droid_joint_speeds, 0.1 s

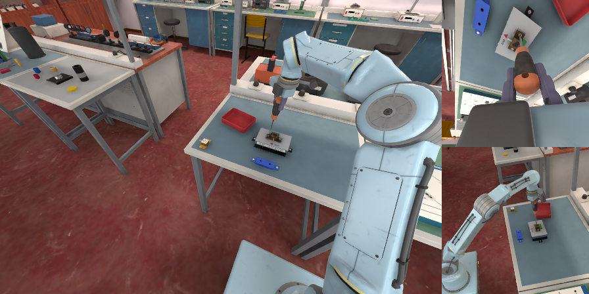R joints -3 39 42 67 -56 98 -122, 598 241 222, 2 0 -100, 74 68 2, 30. Torso joints 412. Camera 11 218 598, 60 28 -75, 42 -91 0

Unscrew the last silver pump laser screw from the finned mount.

[0.00, 0.00, 0.00, 0.00, 0.00, 0.00, 0.00, 0.69, 0.000]
